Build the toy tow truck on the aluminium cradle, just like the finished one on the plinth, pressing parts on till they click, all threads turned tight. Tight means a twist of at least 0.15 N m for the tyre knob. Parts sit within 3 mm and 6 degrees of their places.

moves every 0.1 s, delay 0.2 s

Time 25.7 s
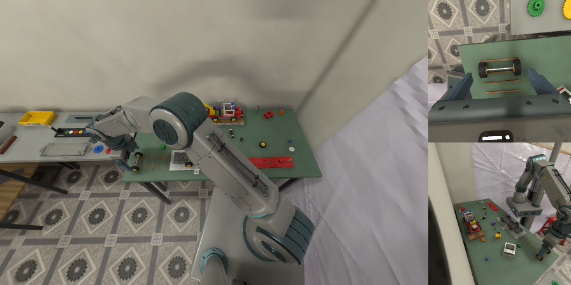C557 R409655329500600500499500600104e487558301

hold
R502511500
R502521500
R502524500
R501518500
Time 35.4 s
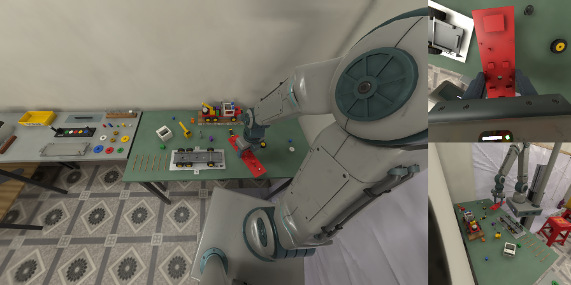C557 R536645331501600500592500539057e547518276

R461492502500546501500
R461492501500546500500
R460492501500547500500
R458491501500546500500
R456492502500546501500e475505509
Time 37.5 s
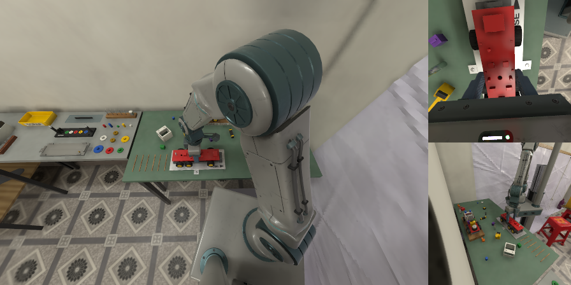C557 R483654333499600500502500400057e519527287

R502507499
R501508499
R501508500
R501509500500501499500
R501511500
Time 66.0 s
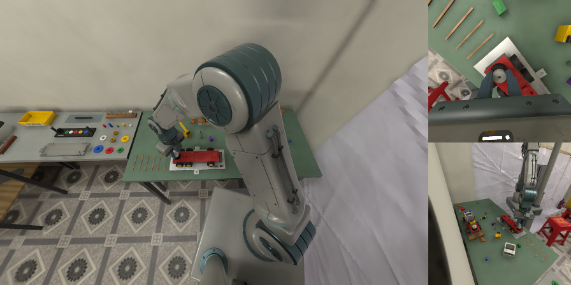C557 R458652333500600500565500576023e512532292

R501501499500558499500
R501501500500558499500
R501501500500558499500
R502501499500558499500
R502501499500558499500
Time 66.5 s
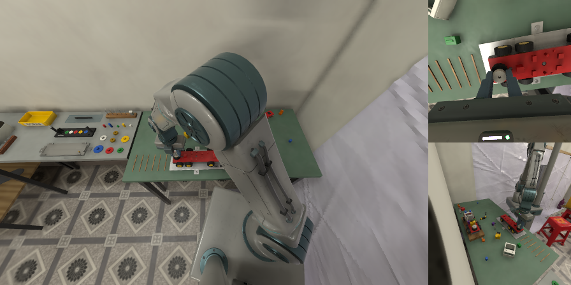C557 R458652333500600500599500483023e505532285

R502501499500558499500
R501501499500558499500
R501501499500558499500
R501501499500556499500
R501501500500546500500e478513489
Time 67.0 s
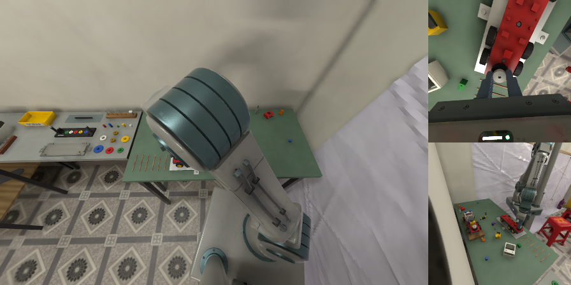C557 R459652333500600500535501406023e500533278

R501501500500534500500
R501501500500519500500
hold
hold
hold
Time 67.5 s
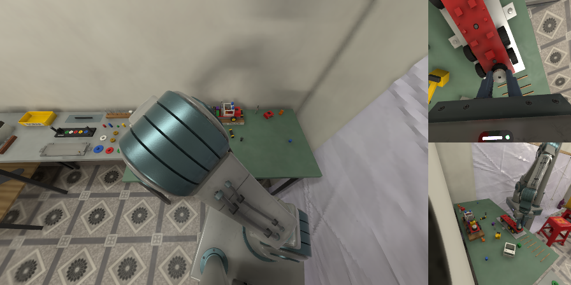C557 R458652333500600501465500406023e494536273

hold
R501501499500500500513
hold
hold
hold
hold
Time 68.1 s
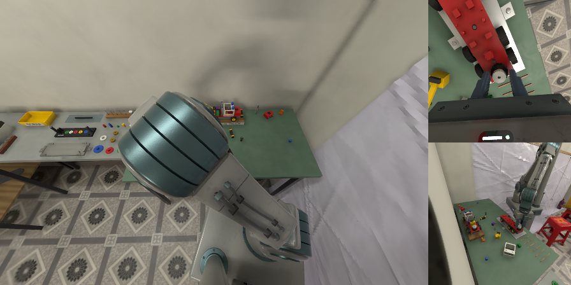C557 R458652333500600501464501407036e494536272

R502501500
R502501501499497500500
R502501501499485500500
R501501500500470501500
R501501499500456501500
R502500500500447500500
R501500500500443500500
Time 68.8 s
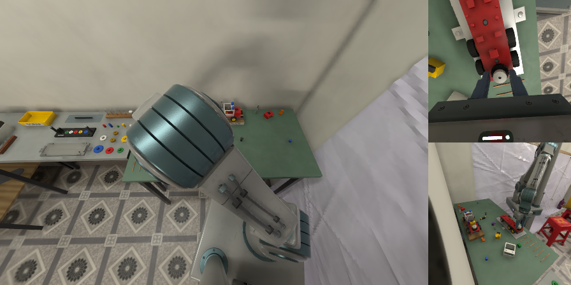C557 R459652333500600500492500400036e495535275

R501500500500442501500
R501501500500442501500
R501501500500442501500
R501500499500442500500
R502500499500442500500
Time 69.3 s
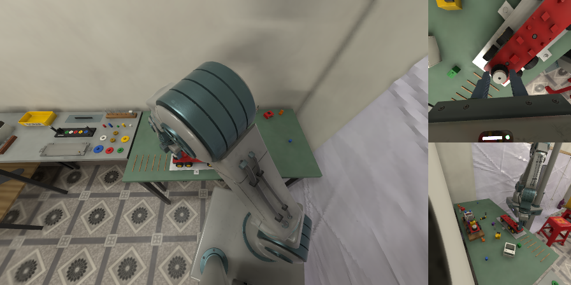C557 R459652333500600500574500433036e502533282

R501500500500442500500
R501501500500442500500
R501501500500442500500
R501501500499442500500
R501500500499442501500e502507515
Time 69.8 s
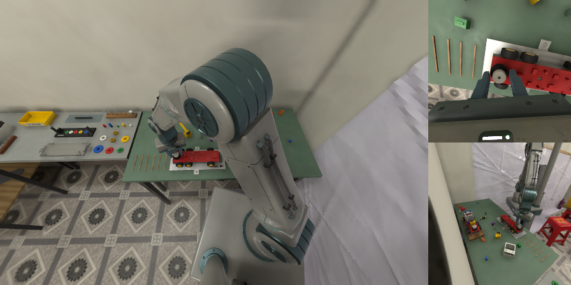C557 R459652333500600501592500540036e508532288

R501500500500442501500
R501500499500442500500
R501501499500442500500
R501501500500442500500
R502501499500442501500
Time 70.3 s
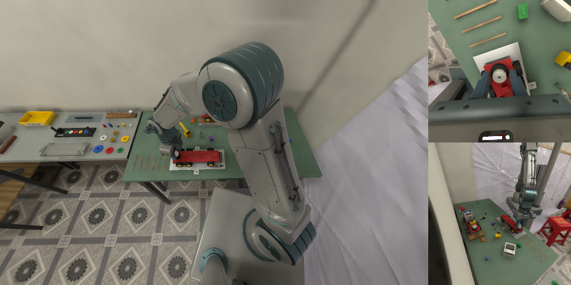C557 R458652333500600500512500599036e514532295

R502500500500442501500
R502500500500442500500
R501500500500442500500
R500501500500442501500
R501500500500442501500
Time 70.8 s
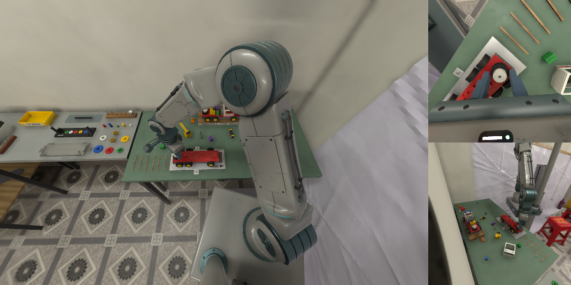C557 R459652333500600500420500560036e520534302

R501500499500444500500
R501500499500454500500
R501501500500466500500
R502501500500482501500
hold
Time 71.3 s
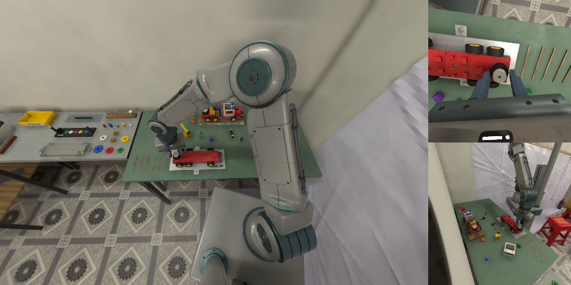C557 R459652333500600500404500472036e527537310

R501500499500499500500
hold
hold
R501501500500501500464
hold
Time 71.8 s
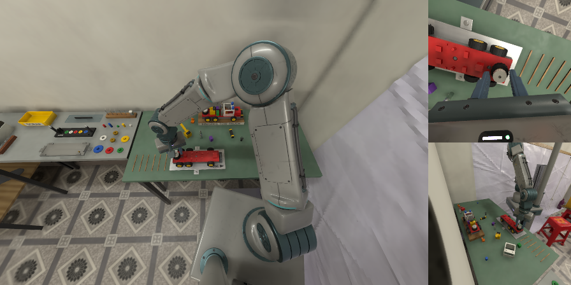C557 R459652333500600500408500462036e528538311

hold
hold
R501500499500502500500
R502500499500515500500
R502500499500530500500
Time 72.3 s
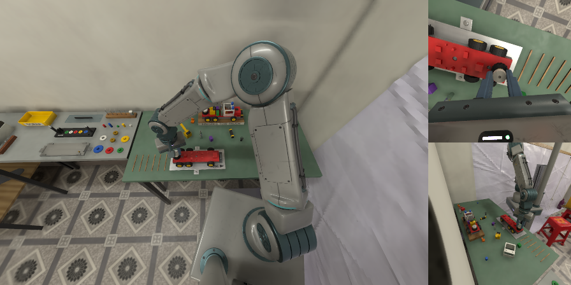C557 R459652333500600500407500463024e528538311

R501501499500544500500
R501501499500553500500e478498488
R501501499500557500500
R501501499500558500500
R501501500500558500500
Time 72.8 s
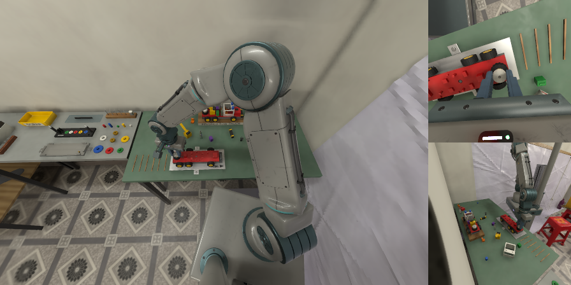C557 R459652333500600500404500529024e524536306

R501501500500558500500
R501501500500558500500
R501501500500558500500
R501501500500559500500
R501501500500559500500
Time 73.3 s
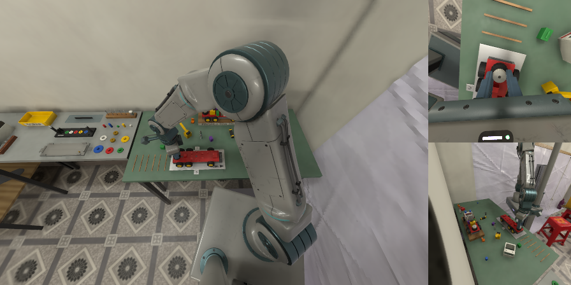C557 R459652333500600500477500597024e517533299

R501501500500558500500
R501501500499558500500
R501501500499558500500
R501501500500558500500
R501501499500558499500e478506487
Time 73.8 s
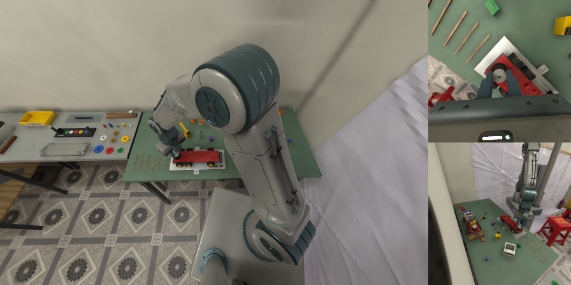C557 R459652333500600500572500569024e512532292

R501501499500558500500
R502501499500558500500
R502501500500558500500
R502501500499558500500
R501501500499558500500
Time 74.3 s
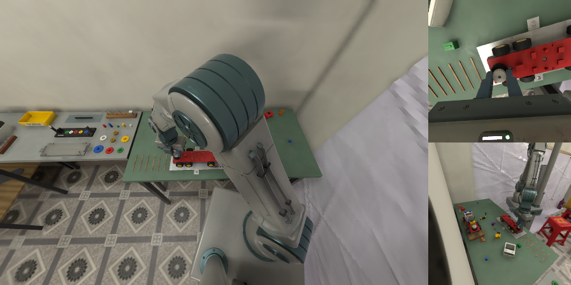C557 R459652333500600500596500473024e505532285

R502501500500558499500
R502501499500558499500
R502501499500558499500
R502501499500556499500
R502501499500547500500
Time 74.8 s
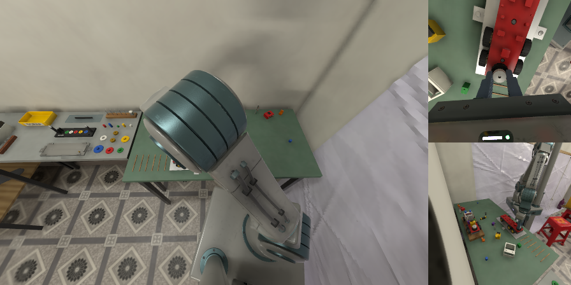C557 R459652333500600500525500403024e499534279

R502501499500534500500
R502501499500519500500
hold
hold
hold
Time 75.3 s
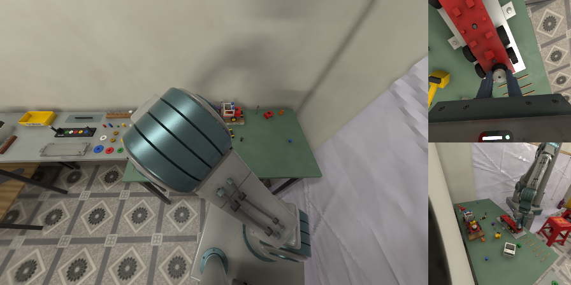C557 R459652333499600501463500407024e495535273

R502501500499499500512
hold
hold
hold
R501500499500492500500
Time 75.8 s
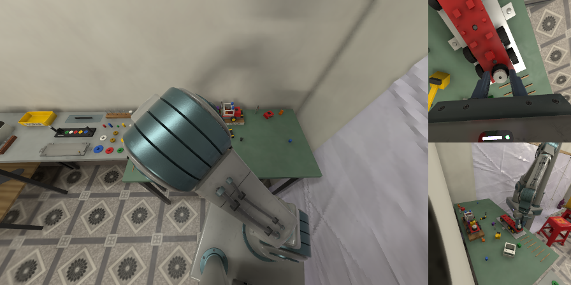C557 R459652333500600500464500407036e495535274

R501500500500478500500
R501500500500462500500e498504509
R501501500500450500500
R501501499500444501500
R501500500500443501500
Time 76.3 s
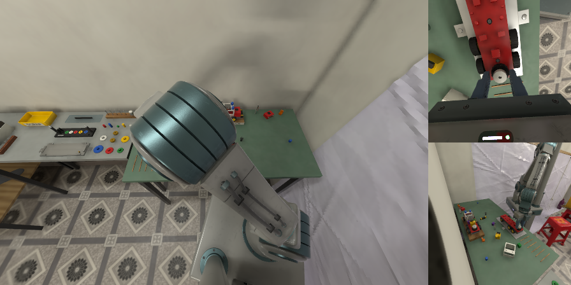C557 R459652333500600500501500400036e496535275

R502500500500442501500
R501500500500442500500
R501500500500442500500
R501500500500442501500
R501501499500442501500
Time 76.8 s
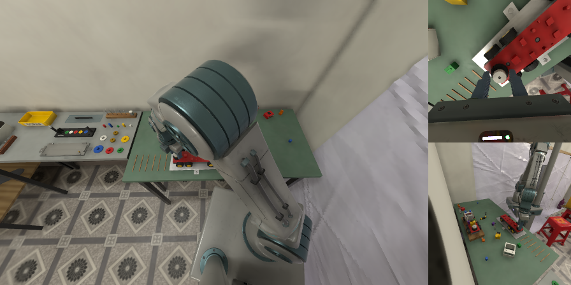C557 R459652333500600500586500449036e503533282

R501501499500442500500
R501501500500442500500
R501500500500442500500
R502500500500442500500e502507515
R501500499500442500500
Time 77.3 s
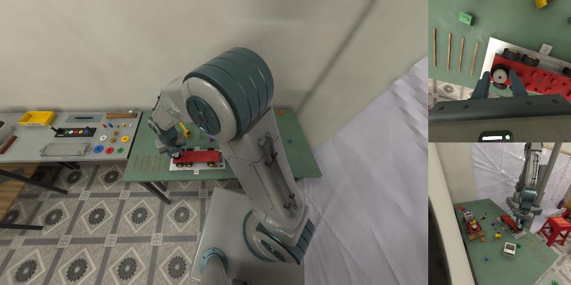C557 R459652333500600500587500549036e509532289

R501501500499442501500
R501501500499442501500
R502501500500443500500
R501500499501442500500
R501500499500442500500
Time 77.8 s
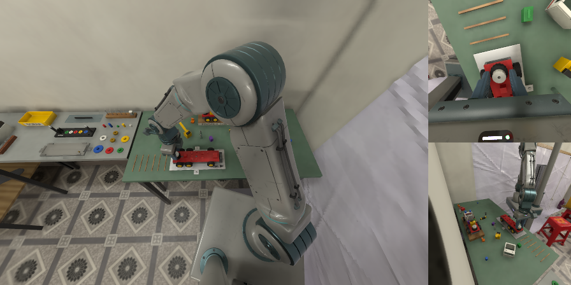C557 R459652333500600500502500600036e515533296

R501500500500442501500
R501501500500442501500e503510518
R501501500500442500500
R501500500500442500500
R501500500500442500500
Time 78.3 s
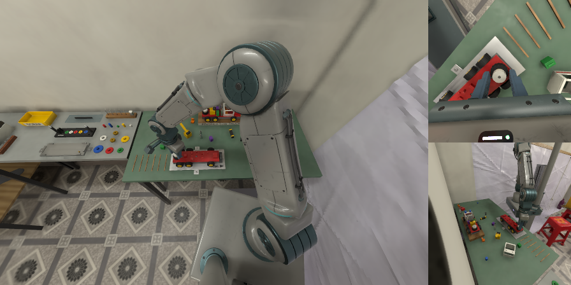C557 R459652333500600500415500553036e521534303

R502501499500449501500
R501501499500460501500
R502500500500474500500
R501500500500488500500
hold
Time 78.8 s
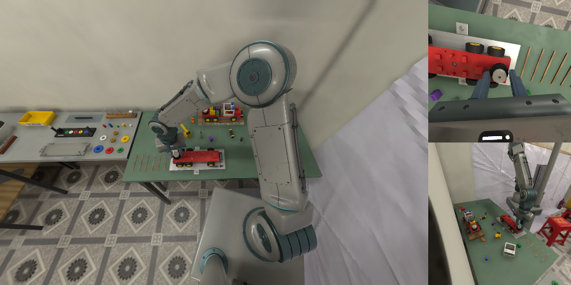C557 R459652333500600500405500469036e527538310

hold
hold
R501500500500500500464
hold
hold
hold
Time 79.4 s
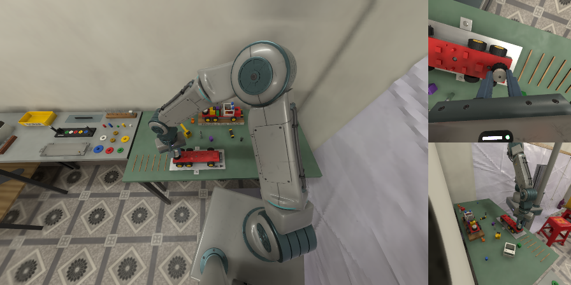C557 R459652333500600500407500463023e528538311

R501500499500508500500
R501500499500523500500
R501501499500538500500
R501501499500549500500
R501501499500555500500
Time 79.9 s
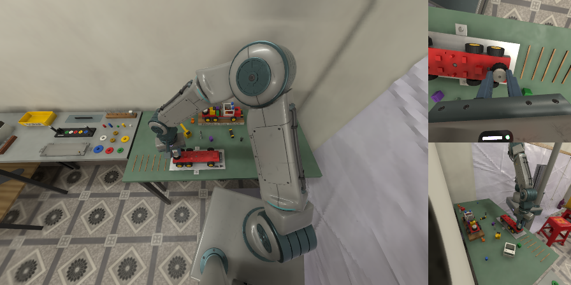C557 R459652333500600500401500483023e527537310

R501501499500558500500
R501501499500558500500
R501501500500558500500
R501501500500558500500e478502488
R501501500500558500500
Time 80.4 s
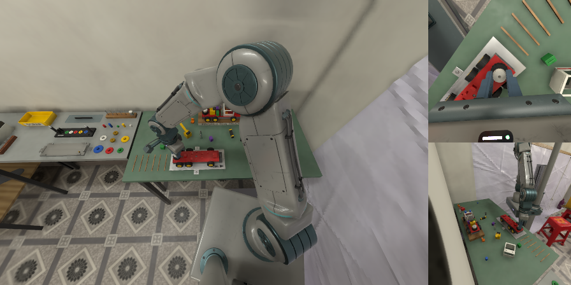C557 R459652333500600500432500574023e521534303

R501501500500558500500
R501501500499558500500
R501501500499558500500
R501501500500558500500
R501501499500558499500
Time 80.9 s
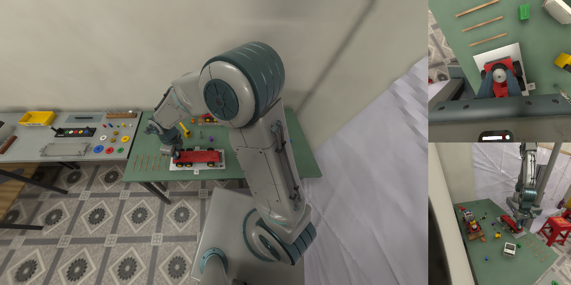C557 R459652333500600500529500596023e514532295

R501501499500558500500
R501501500500558500500
R501501500500558500500
R501501500500558500500
R502501500500558500500
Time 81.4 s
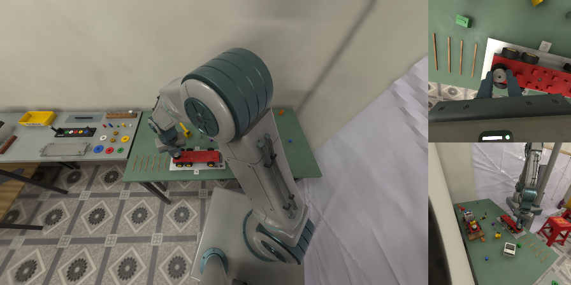C557 R459652333500600500597500524023e509532289

R502501500500558500500e478508488
R502501500500558500500
R501501499500558499500
R502501499500558500500
R502501499500558500500
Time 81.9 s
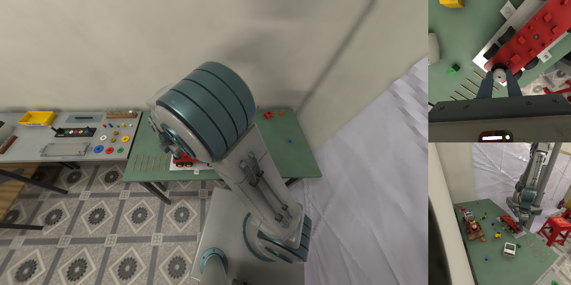C557 R459652333500600500570501428023e502533282

R502501499499558500500
R502501500499552499500
R502501500500541499500
R502501499500526500500
R502501499500512500500
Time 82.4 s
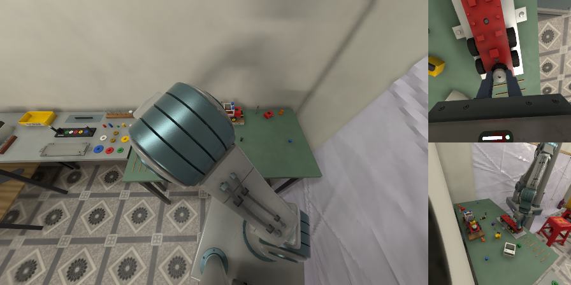C557 R459652333500600500487500401023e496535275

hold
hold
R502501500499499500513
hold
hold
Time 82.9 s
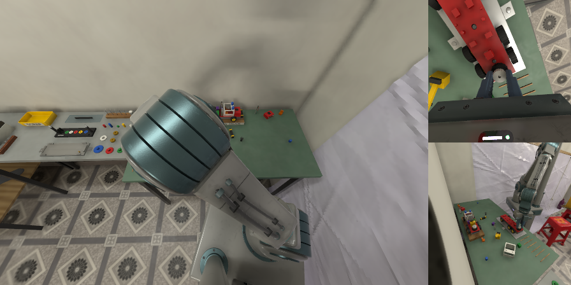C557 R459652333500600500463500407024e494536273

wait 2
R501501499
R501501499500498500500
R501501499500485500500
R501501500500470500500
R501501500500456500500
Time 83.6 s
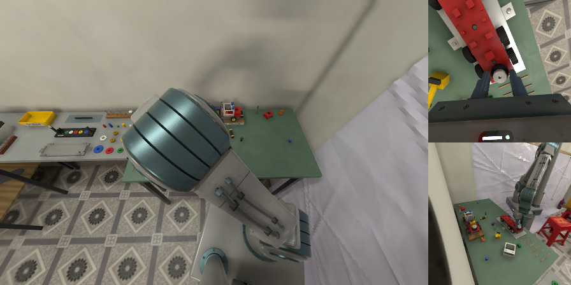C557 R459652333500600500464499407036e494536274

R501501500500447501500
R501500500500443501500
R502500500500442501500
R501500499500442500500e502504513
R501500500500442500500
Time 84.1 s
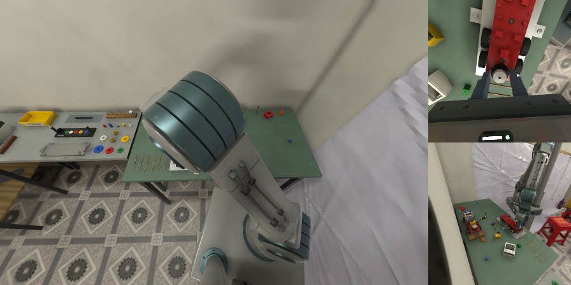C557 R459653333500600500540500409036e500534279

R501500500500442501500
R502501500499442501500
R501501500500442500500
R500500500500442500500
R501500499500442501500
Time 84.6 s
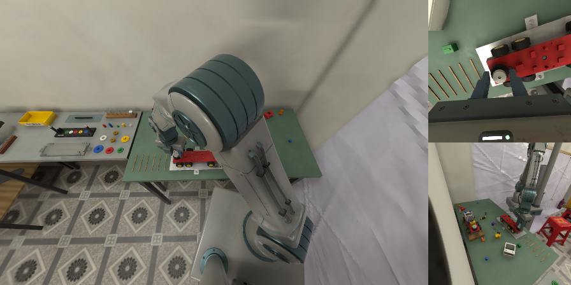C557 R459652333500600500599500488036e506532286

R502501499499442501500
R501501500500442500500
R501500500500442500500
R501500500500442500500
R502501500500442501500
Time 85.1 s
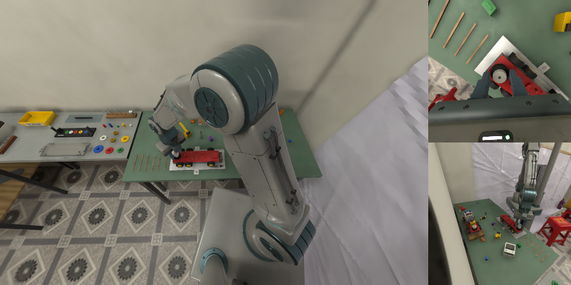C557 R459652333500600500560500580036e512532293

R501501500500442501500e502508516
R501500499500442500500
R501500499500442500500
R501501500500442500500
R502501500499442501500
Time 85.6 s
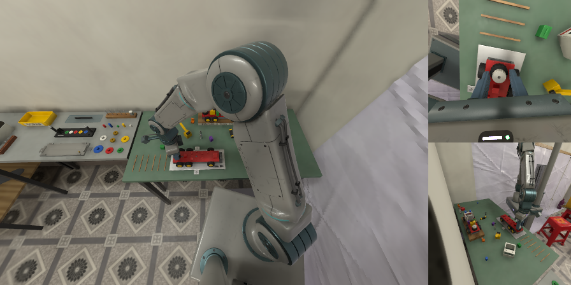C557 R459652333500600500462500592036e517533299

R501500500500442501500
R501500500500442501500
R501500499500444500500
R501500500500454500500
R501501500500466500500
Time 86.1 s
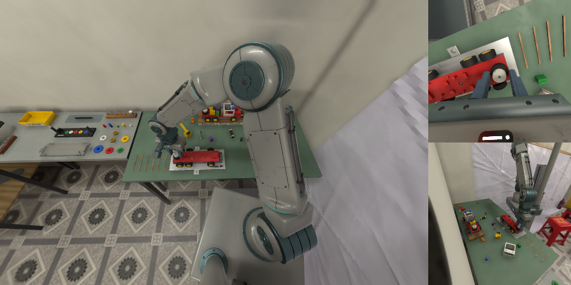C557 R459652333500600500401500514036e524536307

R501501499500482501500
hold
R501500499500499500500
R501500500
hold
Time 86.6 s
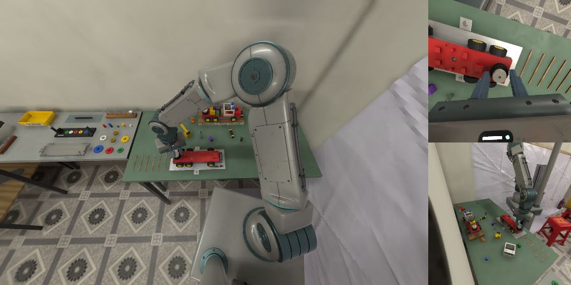C557 R459653333500600500407500463036e528538312

R502500500500501500464
hold
hold
hold
R501501499500502500500
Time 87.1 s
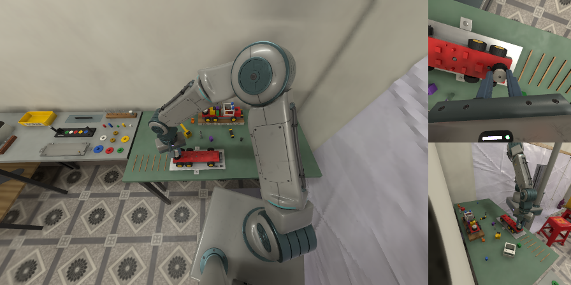C557 R459652333500600500407500463024e528538312

R501501499500515500500
R501501499500530500500
R501501499500544500500
R501501499500552500500
R501501499500557500500e478499486
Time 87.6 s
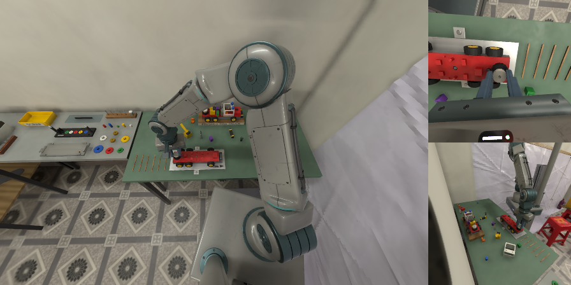C557 R459653333500600500400500491024e526538310

R501501499500558500500
R501501500500558500500
R501501500500557500500
R501501500500558499500
R501501500500558499500
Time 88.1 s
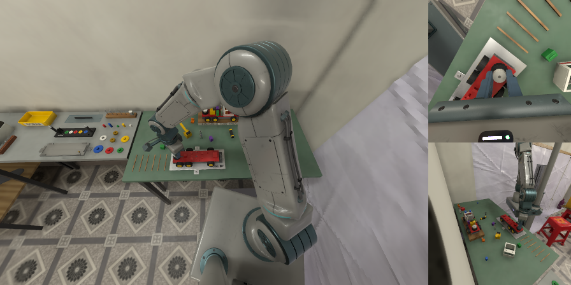C557 R459652333500600500440500580024e520534302

R501501500500558499500
R501501500500558500500
R501501500500558500500
R501501499500557500500
R501501499500557500500
